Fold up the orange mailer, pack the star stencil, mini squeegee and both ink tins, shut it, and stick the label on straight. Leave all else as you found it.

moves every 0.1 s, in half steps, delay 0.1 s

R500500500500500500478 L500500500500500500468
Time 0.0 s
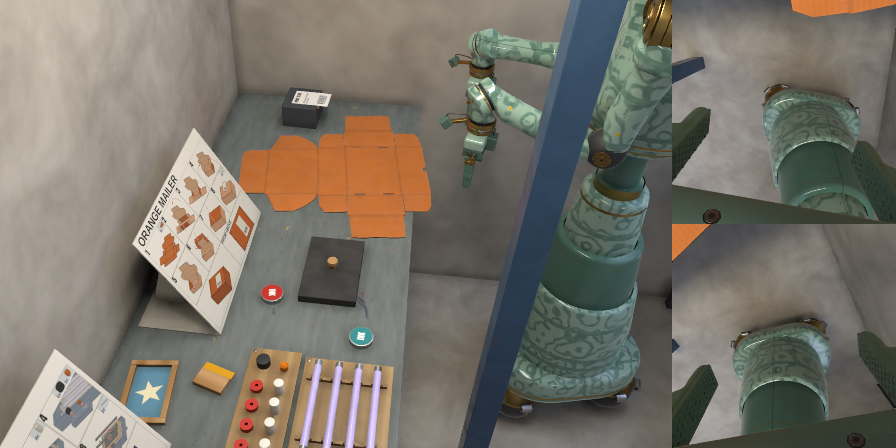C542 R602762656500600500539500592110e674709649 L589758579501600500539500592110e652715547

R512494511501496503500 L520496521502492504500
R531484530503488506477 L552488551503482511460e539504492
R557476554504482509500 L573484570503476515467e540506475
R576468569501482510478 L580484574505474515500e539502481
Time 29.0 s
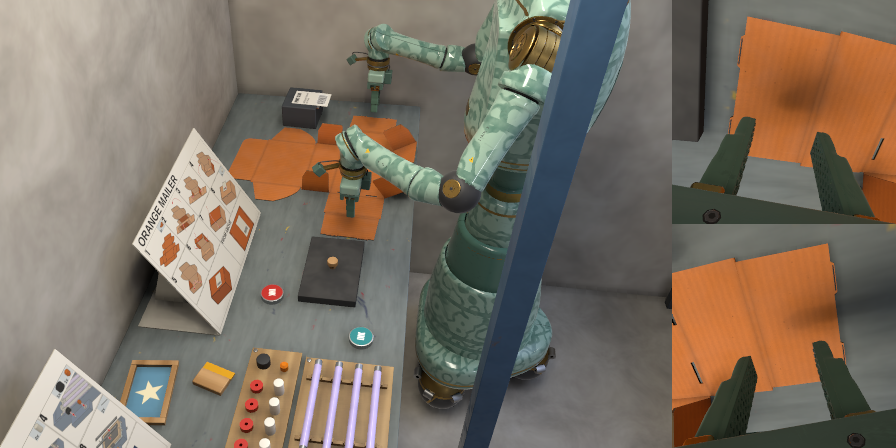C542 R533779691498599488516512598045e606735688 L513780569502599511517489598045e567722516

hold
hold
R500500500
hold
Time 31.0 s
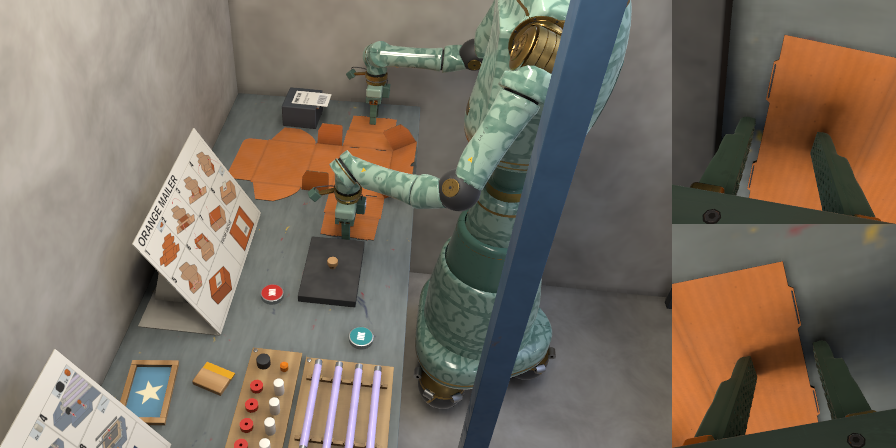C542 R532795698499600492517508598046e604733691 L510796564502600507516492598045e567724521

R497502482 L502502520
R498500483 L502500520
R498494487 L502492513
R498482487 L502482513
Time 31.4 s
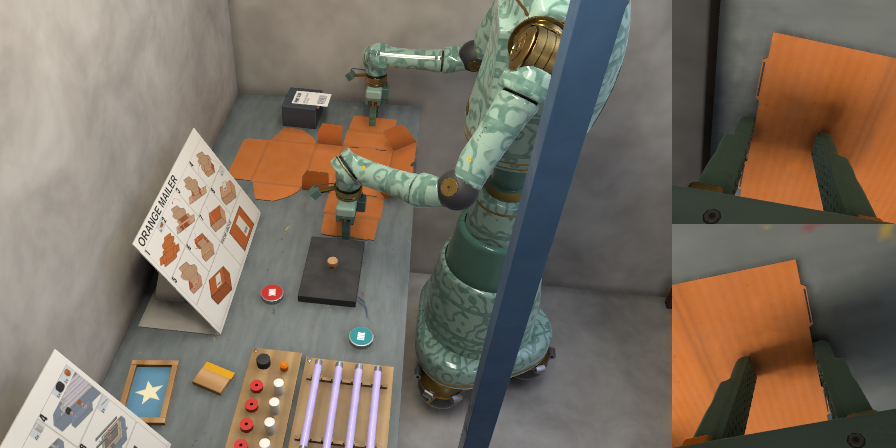C542 R532795696499600492517508598047e604734690 L510796566502600506516493598047e567724522

R497470485495500501500 L503472515507502500500
R498466480 L503464518
R496462475495500501500 L504458525507500500500
R495460469492500502500 L505458531507500500500
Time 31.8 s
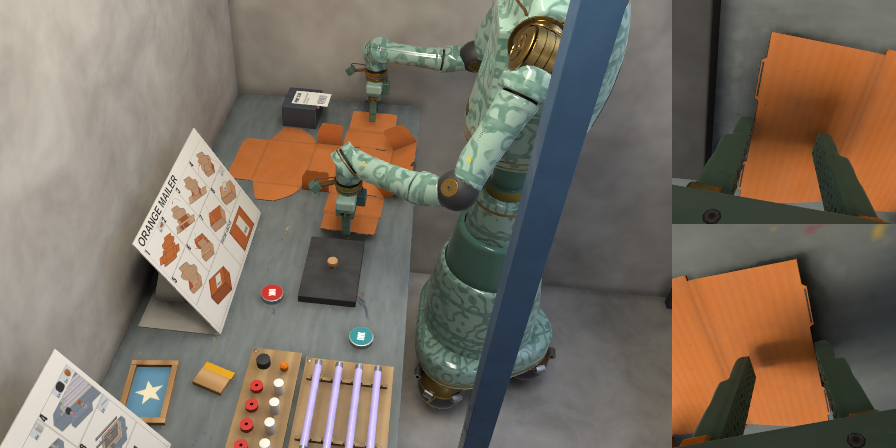C542 R532790696499600492517508598048e604734690 L510790567502600508517492598047e566723520

R493464464 L507464536508500498500
R494472462493498500500 L508470539508500498500
R495486469 L505484531
hold
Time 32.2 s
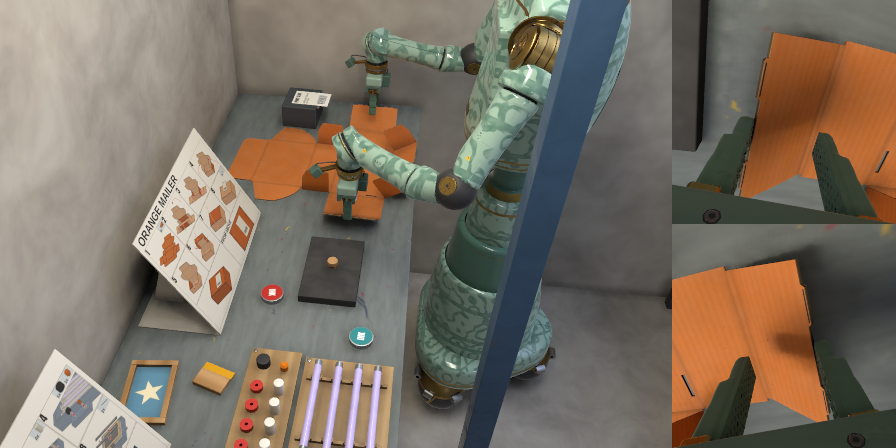C542 R531781691499600491517509598047e603734687 L511781572502600509516491598047e565722520

hold
hold
hold
R499506502492500502500 L501506498507500500500
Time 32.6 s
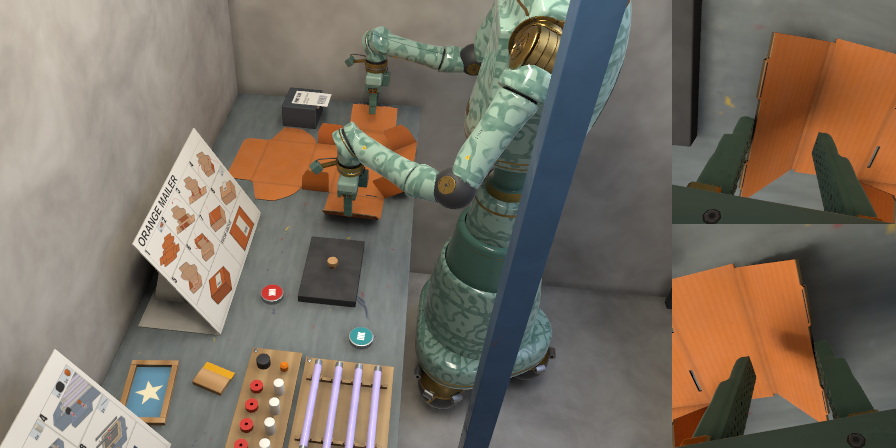C542 R531780690499600491517509598047e603734686 L511780572502600509516491598047e564722520

R502508517489500503500 L498508483510500499500
R504526533489500503500 L496526467511500497500
R506544538490500501500 L496544463510500499500
R506558526493500500500 L497558473
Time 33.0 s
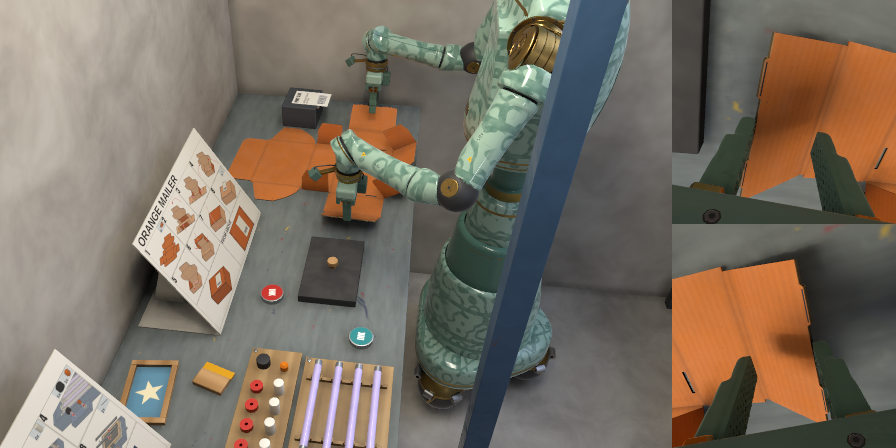C542 R531783694498599486517514598045e604734689 L510783569503599514516486598045e566722518

R502558508 L499558490
R500534493 L500534507502500501500
R497504482 L503504518
R498478480497500501500 L505478519504500500500e502504504
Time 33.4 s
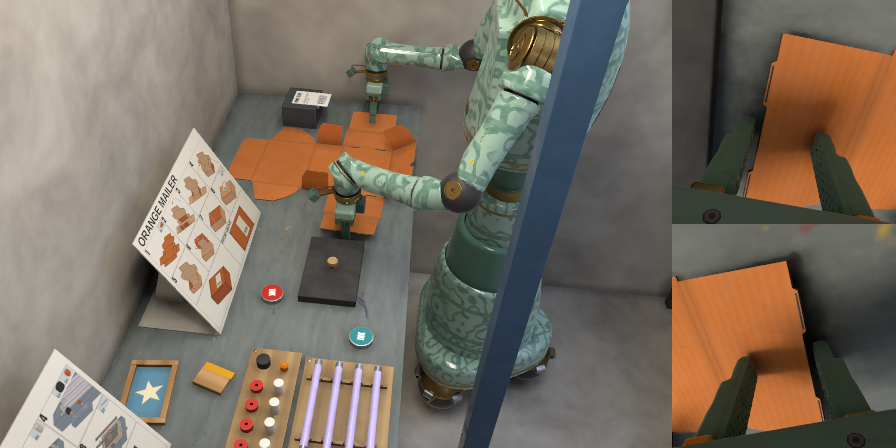C542 R532794696498598482517518597045e604733691 L510794566503598517516483597045e568724519

R499462478492500502500 L504462521508500498500
R496460470487500502500 L505458528513500498500
R495462465485500503500 L505460535514500499500
R494466462489500503500 L508466539511500497500
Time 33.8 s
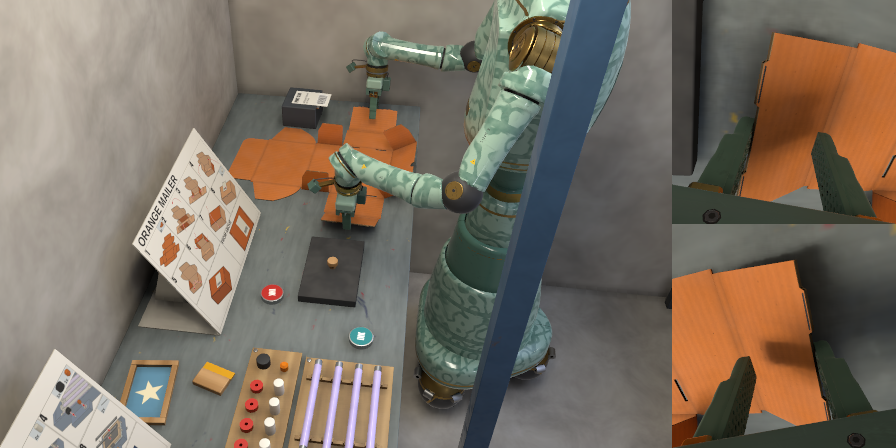C542 R531786692496597477517523596046e604734689 L511786571504597523516477596045e568724518

R494470462493500500500e494506478 L507470541
R493478459498500499500e490504473 L508478542
R492484458503500499500 L507484541499500502500
R494492462510498499500 L504490537489500503500
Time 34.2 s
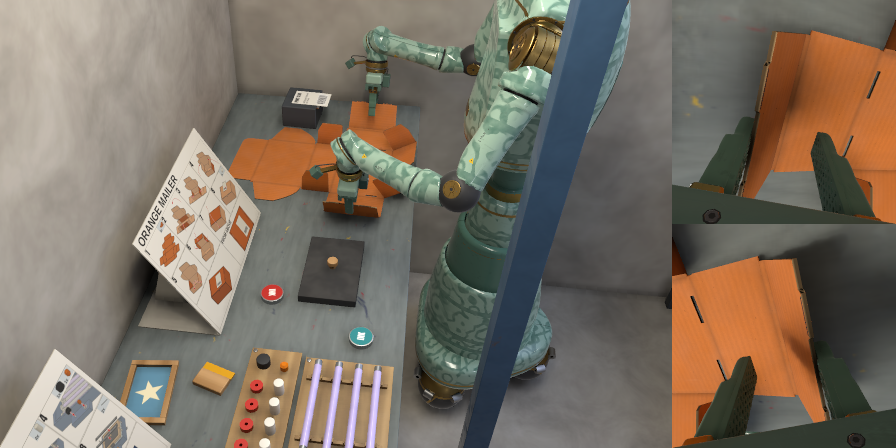C542 R530780685495596474517526595046e603735686 L512781578505597526516474595045e567724520

R496500475518500501500 L503498527483500506500
R501506505522504515500 L499506495485498522500
R505508531518504529460 L496508467492496534460
R506504526509502524460 L500504472497496526460
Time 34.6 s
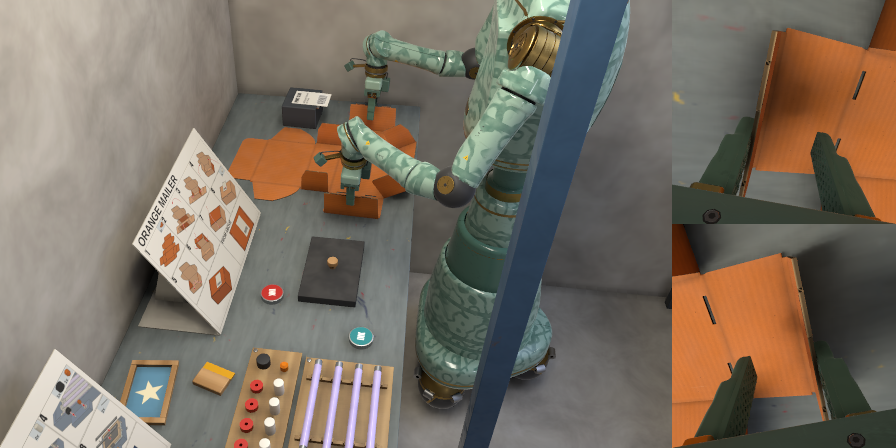C542 R529780682489599488517514598045e609736684 L512781581493599515517486598044e569725520

R503500511503502511463 L501500491499498509469
hold
R498500503502500501500
hold
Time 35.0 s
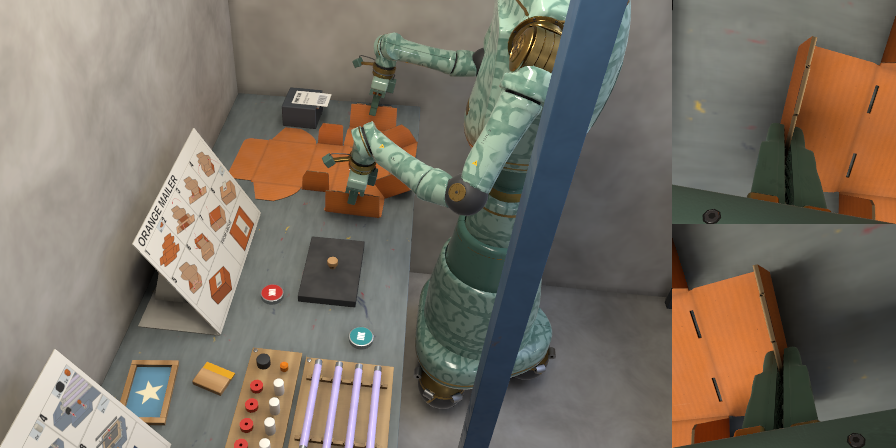C542 R530781684481598490517513598002e612737685 L512781579485598515516487598002e571725519

hold
hold
hold
R501484498507500500500 L501482503495500501500
